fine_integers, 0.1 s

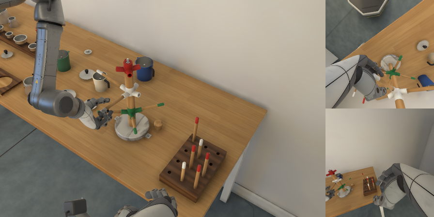R 465 -401 488, 5 64 -77, 100 -9 -1, 30, tips 15 28 134, 25 73 136, 7 74 135, -11 43 72. L 567 103 240, 88 42 -23, 10 30 95, 30, tips 15 -27 134, 26 -73 135, 7 -73 135, -11 -42 68. Base. Camera 364 -648 1026, 35 60 -72, 88 -47 3
46514,-40050,48796,-19038,-17416,-6892,2990,1482,2769,13387,2549,7347,13552,734,7411,13533,-1058,4301,7160,56654,10320,24006,8637,17979,12378,2979,1478,-2740,13384,2612,-7331,13539,667,-7347,13520,-1099,-4248,6765,0,0,0

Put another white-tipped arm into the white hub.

46518,-40048,48803,-19036,-17417,-6899,2990,1483,2769,13387,2549,7347,13552,734,7411,13533,-1058,4301,7160,56665,10328,23988,8640,17980,12377,3037,1478,-2740,13484,2568,-7464,13538,666,-7355,13482,-1099,-4373,7066,-6,-6,-4
